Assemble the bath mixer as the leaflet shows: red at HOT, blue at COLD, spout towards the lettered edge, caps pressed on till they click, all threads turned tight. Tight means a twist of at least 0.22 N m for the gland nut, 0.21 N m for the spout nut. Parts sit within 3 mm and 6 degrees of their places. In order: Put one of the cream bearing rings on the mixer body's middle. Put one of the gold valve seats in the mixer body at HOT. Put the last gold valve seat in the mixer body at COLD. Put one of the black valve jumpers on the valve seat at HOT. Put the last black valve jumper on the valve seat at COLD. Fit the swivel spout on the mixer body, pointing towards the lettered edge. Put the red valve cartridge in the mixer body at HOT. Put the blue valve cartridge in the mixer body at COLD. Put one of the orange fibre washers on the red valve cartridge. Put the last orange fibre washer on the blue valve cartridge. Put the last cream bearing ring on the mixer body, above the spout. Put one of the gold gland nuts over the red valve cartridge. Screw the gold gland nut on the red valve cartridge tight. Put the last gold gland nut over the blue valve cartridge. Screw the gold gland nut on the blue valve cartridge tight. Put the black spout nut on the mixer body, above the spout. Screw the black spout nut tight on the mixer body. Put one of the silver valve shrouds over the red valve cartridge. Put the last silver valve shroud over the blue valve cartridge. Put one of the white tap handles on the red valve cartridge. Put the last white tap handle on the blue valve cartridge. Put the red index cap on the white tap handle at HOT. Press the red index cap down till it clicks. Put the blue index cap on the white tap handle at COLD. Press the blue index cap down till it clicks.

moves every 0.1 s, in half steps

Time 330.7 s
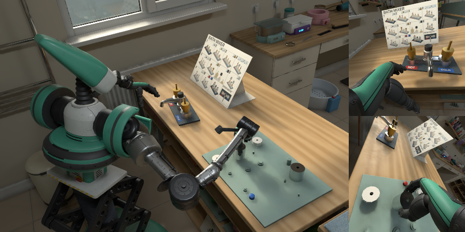C536 R547715480500600500508500600045t515516625i524575625m506577625r490542556l478541551e488684399 L445714588536589472430506429096t515512623i521394624m504394625r487393622l472396602e337713567

R473452553500494500500
R462456572500492500500e531486522
R454462589500490500500
R451464596500488500500
R448468600500488500500
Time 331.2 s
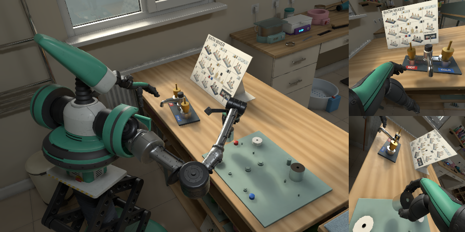C536 R537705500500600499500501600045t515516625i524575625m507577625r490542556l478541551e497678406 L445714588536589472430506429096t515512623i521394624m504394625r487393622l472396602e337713566

R448468598502488500500
R446470598502486500500
R446470598502484500500
R448470600502484500500
R450468600502484500500
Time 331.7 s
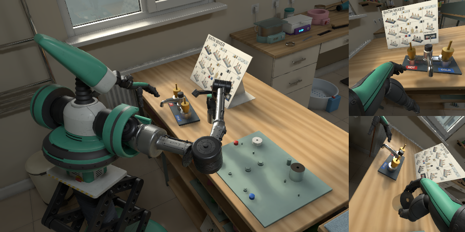C536 R524697525501600500487500599045t515516625i524575625m507577625r490542556l478541551e509666420 L445714588536589472430506429096t515512623i521394624m504394625r487393622l472396602e337713566

R450468600500484500500
R448468598500484500500e527442586
R448468598502484500500e520440590
R448468598502484500500
R448468600502484500500
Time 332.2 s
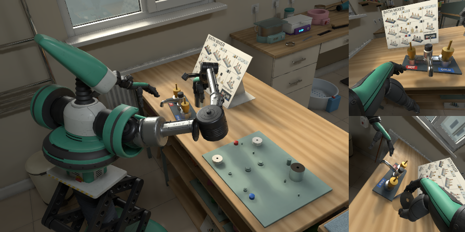C536 R511690550500600499473501596045t515516625i524575625m507577625r490542556l478541551e515651442 L445714588536589472430506429096t515512623i521394624m504394625r487393622l472396602e337713567

R448468600502484500500
R450468598502486500500
R450468598502486500500t500519497r500501499l500501499e484462601
R450468600502486500500
R450468600502486498500
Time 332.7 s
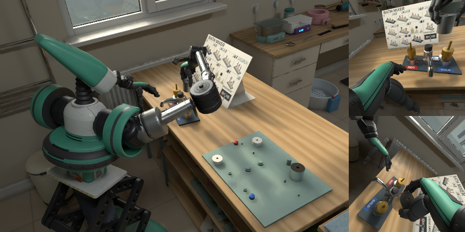C536 R498682575500600499461501592045t514516625i524575625m507577625r490543556l478542551e513642468 L445714588536589472430506429096t515512623i521394624m504394625r487393622l472396602e337713567

R450470598502486498500
R450472598502488500500e455488605
R450486598502490500500e448492604
R453504595502490498500
R464538570502492498500
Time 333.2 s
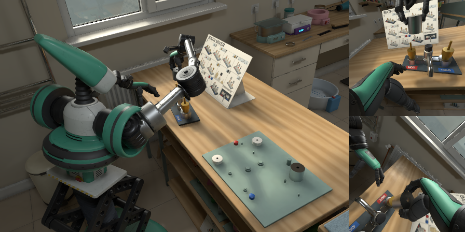C536 R485679599500600500451500587045t514516625i524575625m507577625r490543555l478542551e501640494 L445714588536589472430506429096t515512623i521394624m504394625r487393622l472396602e337713567

R480564542502494500500
R496570516
R502558502
R502544498
R500532498e504506499
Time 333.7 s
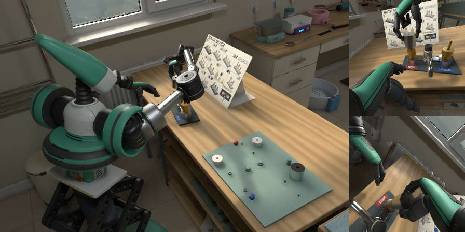C536 R484694603500600500450500587045t514516625i524575625m507577625r490543555l478542551e500647500 L445714588536589472430506429096t515512623i521394624m504394625r487393622l472396602e337713566

R498518498
Rt502519497
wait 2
R500498500
hold
R498502498
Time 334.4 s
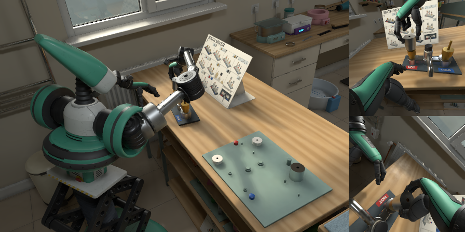C536 R484695603500600500450500587045t515516625i524575625m507577625r490543555l478542551e501647499 L445714588536589472430506429096t515512623i521394624m504394625r487393622l472396602e337713567

R498506498
R498512498
R500516498
R500518498
R500518500
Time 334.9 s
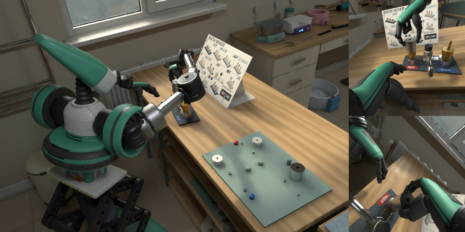C536 R484699602500600500450500587045t515516625i524575625m507577625r490543555l478542551e501649499 L445714588536589472430506429096t515512623i521394624m504394625r487393622l472396602e337713567

R500518500
R500514500
hold
hold
hold
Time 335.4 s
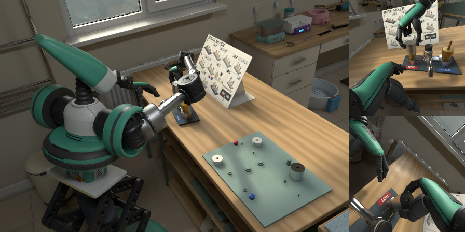C536 R484702603500600500450500587045t515516625i524575625m507577625r490543555l478542551e501650499 L445714588536589472430506429096t515512623i521394624m504394625r487393622l472396602e337713567

R498508498
R498520500
R500532500
R500536500
R500528498
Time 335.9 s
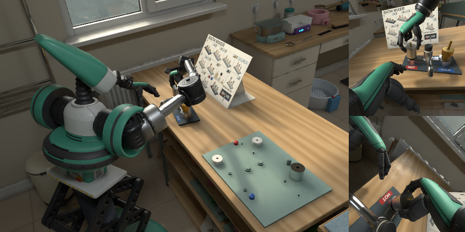C536 R484708603500600500450500587045t515516625i524575625m507577625r490543555l478542551e502653500 L445714588536589472430506429096t515512623i521394624m504394625r487393622l472396602e337713567

R498516498t502514498i499493499m500493499
R500504500500502500500t501505500i500498500m500498500
Rt500499500i500501500m500501500
Rt499499500i500501500m500501500
Rt499499500i500502500m500502500
Rt500498500i500502500m500502500
Rt500495500i500506500m500505500r500499502l500499501
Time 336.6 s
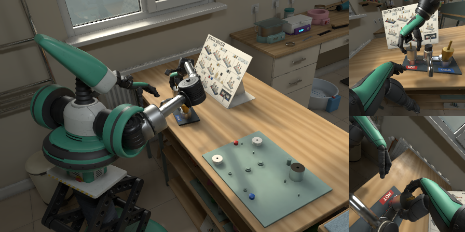C536 R484710603500600500451500587050t515513625i524578626m507579626r490543555l478542551e502654500 L445714588536589472430506429096t515512623i521394624m504394625r487393622l472396602e337713567

Rl501497503
Rt500497500r500500505l500499504
R498488498r500499504l501498504
R500468500t500501500r500499507l501499505e497480495
R500440500e494470499
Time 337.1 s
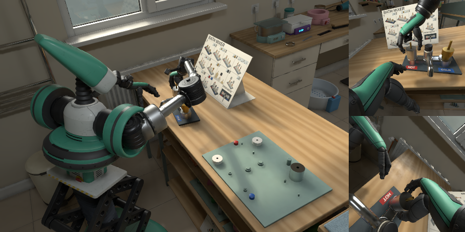C536 R484707603500600500451500587059t515509625i524583626m507583626r490541562l478539556e502653499 L445714588536589472430506429096t515512623i521394624m504394625r487393622l472396602e337713567

R500418500r500499504l500500503e490460501
R510416483500502500500r500500502l500500502e503460480
R534430454500506500500e525468451
R557458425500510500500e545480421
R569480410500512500500e549490406
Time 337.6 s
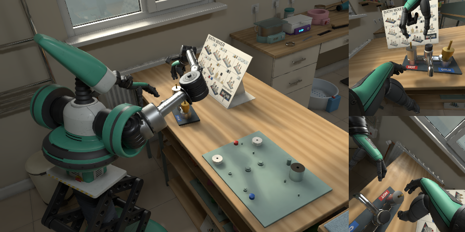C536 R489690595501600501454499589058t515510625i524583626m507583626r490540566l478539559e505644491 L445714589536589472430506429096t515512623i521394624m504394625r487393622l472396602e337713566

R570500403498512500500e543498403
R570506403498514500500e538504398
R570508403498514500500e532512399
R570508405498516500500e524514398
R572508403498516500500e518520399
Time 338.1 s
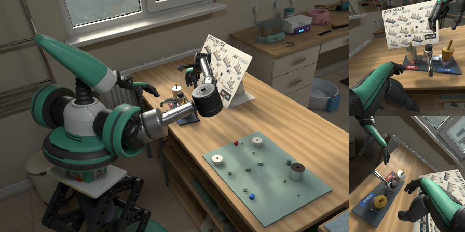C536 R507691571501600501465500594058t515510625i524583626m507583626r490540566l478539559e515646465 L445714588536589472430506429096t515512623i521394624m504394625r487393622l472396602e337713567

R570506403500516500500e511522405
R570508403500518502500e505528404
R570508405498518500500e500530413
R571508405498520500500e493534414
R571508405498520500500e489536420
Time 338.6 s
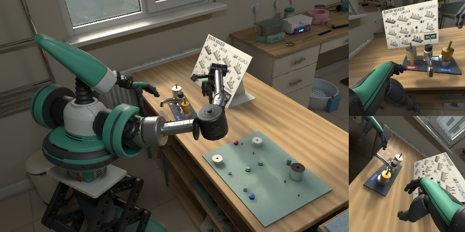C536 R524693547501600501480499598058t515510625i524583626m507583626r490540566l478539559e516653441 L445714588536589472430506429096t515512623i521394624m504394625r487393622l472396602e337713566

R571506405498520500500
R571506405498520500500
R570506405500520500500
R570508405500520500500
R571506405498520500500
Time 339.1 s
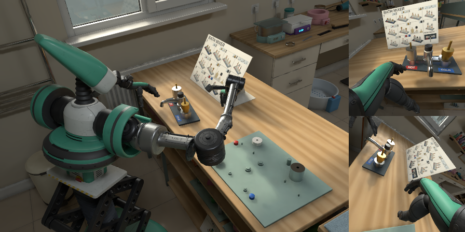C536 R542695523500600501498499600058t515510625i524583626m507583626r490540566l478539559e511664423 L445714588536589472430506429096t515512623i521394624m504394625r487393622l472396602e337713567

R571508405498520500500
R571506405498520500500
R570508405498520500500
R571506405498518500500e481528477
R571506405498518500500e483526479
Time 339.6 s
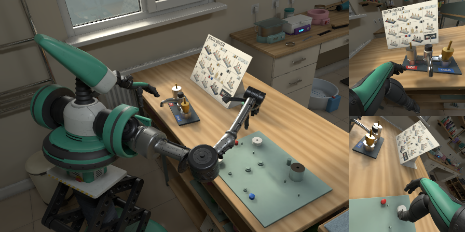C536 R559698499500600500515500599058t515510625i524583626m507583626r490540566l478539559e505671414 L445714588536589472430506429096t515512623i521394624m504394625r487393622l472396602e337713567

R571506405500518500500
R570510405498518500500
R570508405498518498500
R571506405498516498500
R571506405498516500500
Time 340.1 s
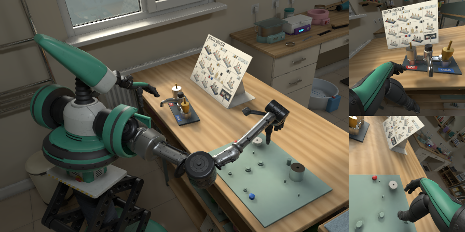C536 R577700475500600500530500595058t515510625i524583626m507583626r490540566l478539559e503673411 L445714588536589472430506429096t515512623i521394624m504394625r487393622l472396602e337713566

R571506405498514500500
R569508406500514500500
R567514410498512498500
R557524423498510498500
R544534441498506498500
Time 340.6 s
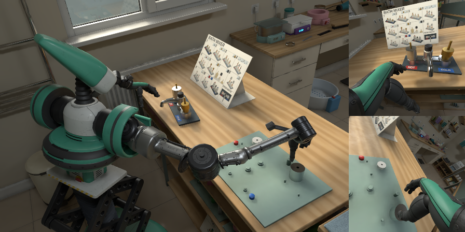C536 R593703452500600500540500592058t515510625i524583626m507583626r490540566l478539559e506669415 L445714588536589472430506429096t515512623i521394624m504394625r487393622l472396602e337713566

R527538465498504500500
R514538484
R505530497
R500516500
hold
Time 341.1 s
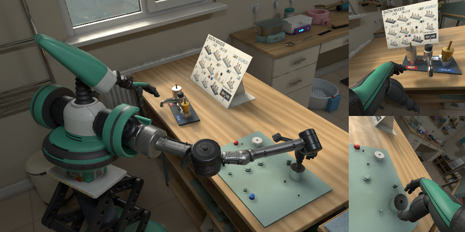C536 R597711447500600500542500591058t515510625i524583626m507583626r490540566l478539559e508667418 L445714588536589472430506429096t515512623i521394624m504394625r487393622l472396602e337713566

hold
hold
R498506500
R496516499
R496532499
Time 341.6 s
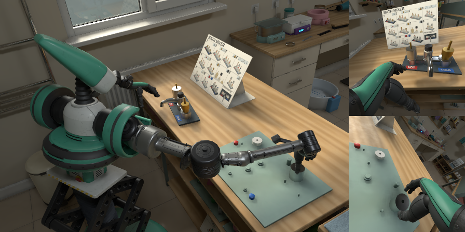C536 R597713447500600500542500591058t515510625i524583626m507583626r490540566l478539559e507668417 L445714588536589472430506429096t515512623i521394624m504394625r487393622l472396602e337713566

R498542500i500497500m500497500e496512497
R500536500t500503500i500495500m500495500e498512500
R500522500m500494500
R500506500502502498500i500495500m500494500
Rt500503500i500495500m500494500
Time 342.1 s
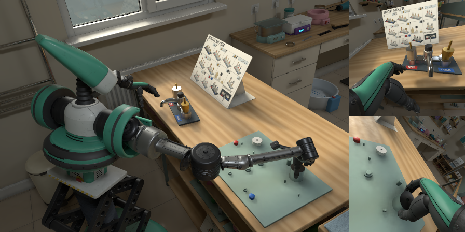C536 R597720448500600500543500590049t515513625i524577626m507577626r490540566l478539559e507670417 L445714588536589472430506429096t515512623i521394624m504394625r487393622l472396602e337714567

Rt500504500i500495500m500499500
Rt500499500i500494500
R500500500t500504499i500498500m500497499
Rt501511498i499495499m500493498r500500498l501501498
Rt501519497i499493498m499490497r500500497
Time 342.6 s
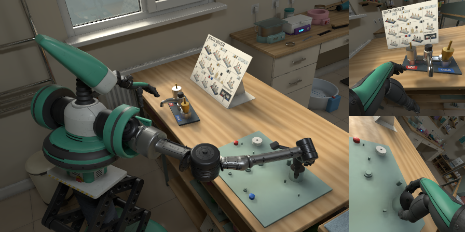C536 R597720447501600500543499590046t515513624i524574626m507575625r490541565l479539558e506670416 L445714588536589472430506429096t515512623i521394624m504394625r487393622l472396602e337714567

Rt501519497i499492498l501500497
Rt501519497i499491498m500490497r500500497l500500498
R500492500m500490498r500500497l500500498e502480502 Le495486491
R500478500l500500498
R493464507500498500500r500500497l501501498
R482462516
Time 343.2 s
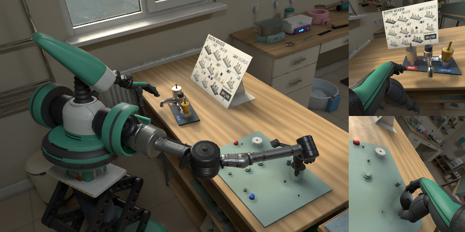C536 R596716448500600500542499591045t515514624i524574625m506574626r490540560l479540555e506668416 L445714588536589472429506429096t515512623i521394624m504394625r487393622l472396602e336712566

R471456538500496500500r500501497l500501498
R454458554
R438462570500496500500
R429468579500496500500r500501498l500501498
R426472585500494500500e481516479
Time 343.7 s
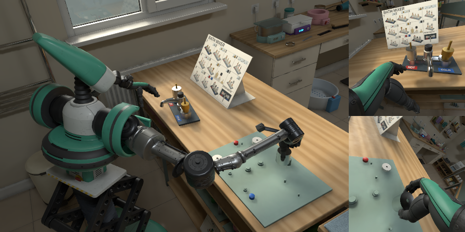C536 R584707462501600500540500592045t515514624i524574625m506574626r490541557l478541552e501671408 L445714588536589472430506429096t515512623i521394624m504394625r487393622l472396602e336712566

R424476586500492502500e484516486
R424476586502492502500m500490497r499501499
R424476586502492502500
R424476585502492500500
R424474586502492500500
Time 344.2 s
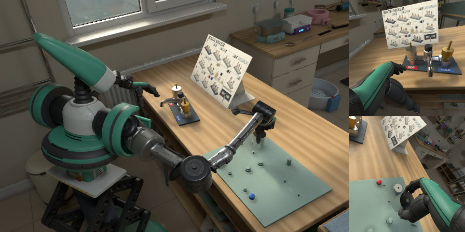C536 R566701483501600500534500594045t515514624i524574625m506574625r490543556l478542551e498673406 L445714588536589472430506429096t515512623i521394624m504394625r487393622l472396602e336712566

R426476587502492500500e511496512
R426476587500492502500
R426476585500492502500
R424476585502490500500
R424476585502490500500
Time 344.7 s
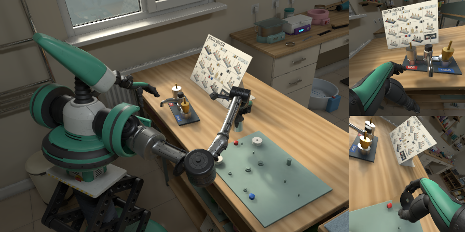C536 R547696505501600500527500596045t515514624i524574625m506574625r490543556l478542551e502669410 L445714588536589472430506429096t515512623i521394624m504394625r487393622l472396602e336712566

R424476585500492500500
R424476586500492500500
R424476585502492500500
R426476585502492500500
R426476585500492500500
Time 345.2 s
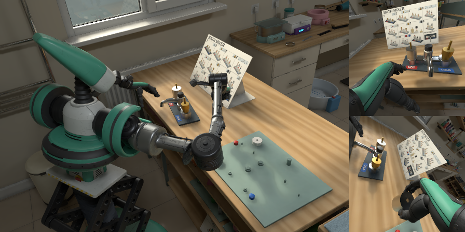C536 R529690526501600500521500598045t515514624i524574625m506574625r490543556l478542551e510662422 L445714588536589472430506429096t515512623i521394624m504394625r487393622l472396602e336712566

R424476585500492500500e527460570
R424474585502492500500e523454572 Le498494500
R424474585502494500500e518454575
R426478583500494500500e513454581
R426480585500494500500
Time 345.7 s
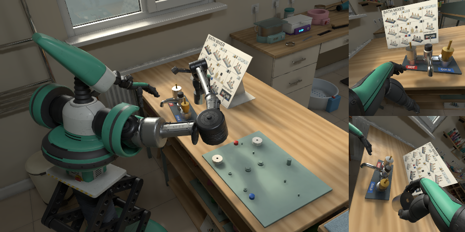C536 R510684547501600500514500599045t515514624i524574625m506574625r490543556l478542551e515652441 L445714588536589472430506429096t515512623i521394624m504394625r487393622l472396602e336712566

R426480587502494500500
R431498577
R443522561502496500500
R465544538
R486552516e500504518
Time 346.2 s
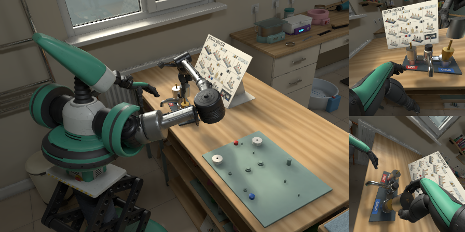C536 R495686565501600500511500599045t515514624i524574625m506574625r490543556l478542551e515646459 L445714588536589472430506429096t515512623i521394624m504394625r487393622l472396602e336712566

R497548504
R500538498
R498524498
R498510498
hold
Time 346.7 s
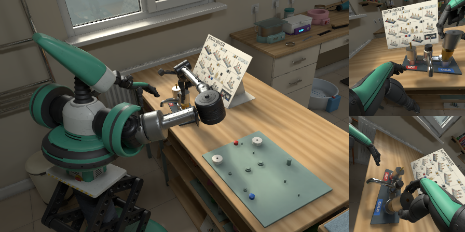C536 R494695565501600501511499599045t515514624i524574625m506574625r490543556l478542551e516647459 L445714588536589472430506429096t515512623i521394624m504394625r487393622l472396602e336712566

hold
hold
R500500500500500498500
R498504500499500496500
R498512498
R498518498
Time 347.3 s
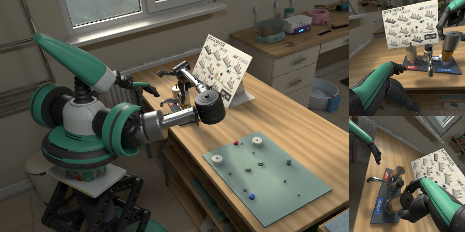C536 R494697565503600500511500599045t515514624i524574625m506574625r490543556l478542551e516647460 L445714588536589472430506429096t515512623i521394624m504394625r487393622l472396602e336712566

R500524498
R500524500
R498522500
R498518500
hold
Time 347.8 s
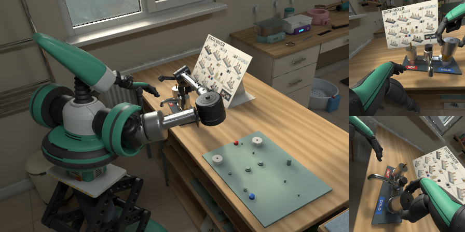C536 R494702565503600500511500599045t515514624i524574625m506574625r490543556l478542551e516650460 L445714588536589472430506429096t515512623i521394624m504394625r487393622l472396602e336712566

hold
hold
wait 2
R500508500
R500520500
R500532498
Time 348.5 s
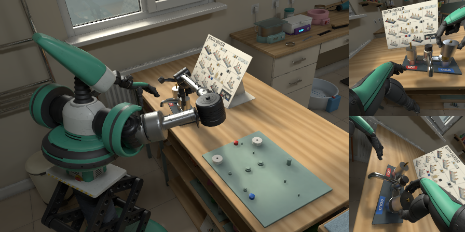C536 R494705565503600500511500599045t515514624i524574625m506574625r490543556l478542551e516650460 L445714588536589472430506429096t515512623i521394624m504394625r487393622l472396602e336712566

R498536498
R498528498
R500516500t500514498i499493499m500492497
Rt500505500i500498500m500497500
R500502500500502500500t500499500i500501500m500501500
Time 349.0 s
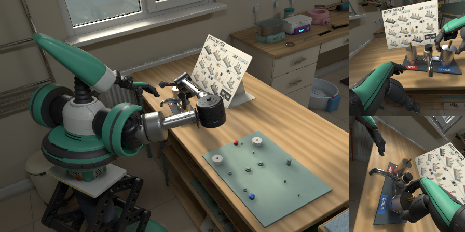C536 R494710565503600500511500599047t515513624i524574625m506574626r490543556l478542551e517652460 L445714588536589472430506429096t515512623i521394624m504394625r487393622l472396602e336712566

Rt500499500i500502500m500502500
Rt500499500i500502500m500502500
Rt500498500i500503500m500502500
Rt500495500i500507500m500507500r500499501l500499501
R500498500t500496500m500507500r501497503
Rt500499500r500498506l501498505
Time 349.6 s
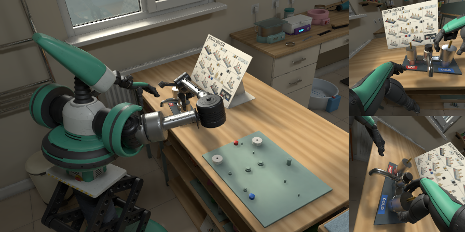C536 R494710565503600500512500599060t515507624i524582625m507583626r490540558l478541552e517652461 L445714588536589472430506429096t515512623i521394624m504394625r487393622l472396602e336712566

Rt500502500i500502500r500499505l501499504
R500498500l501498504
Rr500500502l501499503e498490502
Rr500500502 Le502502498
Rr500500502l500500502
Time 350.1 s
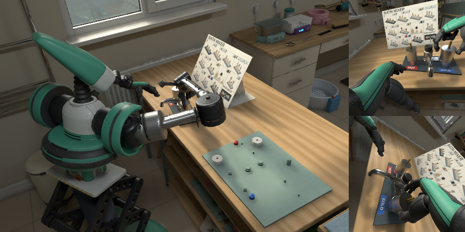C536 R494710565503600500512500599059t515510624i524583625m507583626r490540564l479539558e516651461 L445714588536589472430506429096t515512623i521394624m504394625r487393622l472396602e336711566

Rr500500502
R500496500r500500502l500500501
R500488498l500500501
R500468498
R500444500
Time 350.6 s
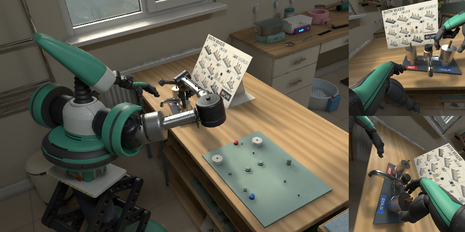C536 R494706565503600500512500599059t515510624i524583625m507583626r490540566l478539559e517651460 L445714588536589472430506429096t515512623i521394624m504394625r487393622l472396602e336712566

R500424502e496474497
R514424490m500499500e494476483
R539434469t501506500i499497500m500497499e500490456
R564464446500498500500t500502500i500497500m500498500e503514436
R580486434500496500500t500503500i500498500m500498500e501524421
